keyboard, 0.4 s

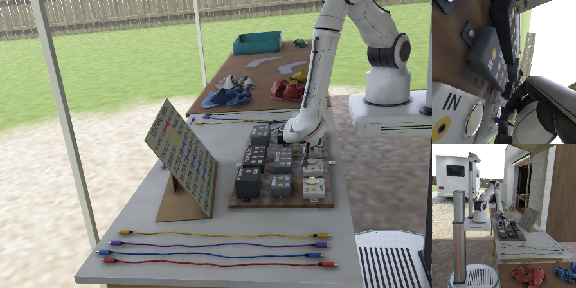R 281 629 1534, 59 54 59, -71 0 71, 0, tips 24 53 155, 26 79 157, 9 64 89, -14 61 79, -31 59 72. Base. Camera 687, -4 36 93, 99 11 0

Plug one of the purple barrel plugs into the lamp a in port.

> f4 s1
